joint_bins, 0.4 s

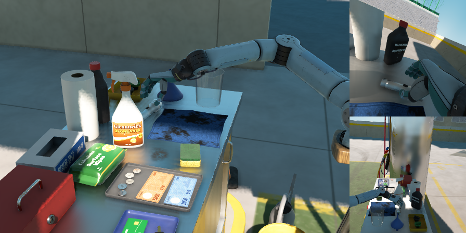R joints 52 76 90 97 59 -50 -99, 964 -90 82, 34 25 -91, 93 -25 28, 47, tips 15 16 124, 21 78 126, 4 78 125, -12 78 122, -27 80 109. Torso joints 723. Camera 475 1255 721, 25 -86 -45, -96 -28 0

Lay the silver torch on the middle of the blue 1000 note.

120 127 120 123 122 125 126 124 128 128 128 128 128 128 128 128 128 128 128 128 128 128 128 128
